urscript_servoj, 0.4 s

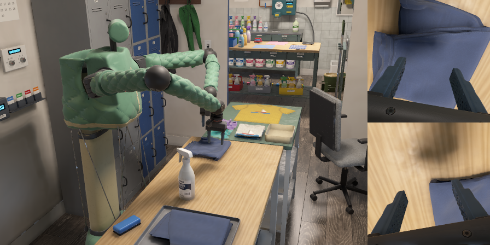R joints 107 30 -126 109 -81 61 163, 711 -79 998, -3 0 -100, -100 2 3, 64. L joints 94 48 -110 125 84 -75 -14, 605 157 997, -4 0 -100, 100 -2 -4, 64. Torso joints 783. Base. Camera 1238 -2026 1861, -32 88 -35, 94 33 -3
servoj([1.8744, 0.5182, -2.1935, 1.8972, -1.4216, 1.0585, 2.8373]) # right
rq_move(106) # right
servoj([1.6405, 0.8304, -1.9130, 2.1742, 1.4707, -1.3094, -0.2425]) # left
rq_move(106) # left
set_torso([0.783])
set_base([0.000, 0.000, 0.0000])

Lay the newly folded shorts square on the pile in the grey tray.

servoj([1.8406, 0.4496, -2.1754, 1.8682, -1.4088, 1.0523, 2.8749]) # right
servoj([1.6339, 0.8221, -1.9203, 2.0398, 1.5132, -1.2979, -0.3752]) # left
rq_move(105) # left
set_torso([0.782])
set_base([0.000, 0.000, 0.0003])
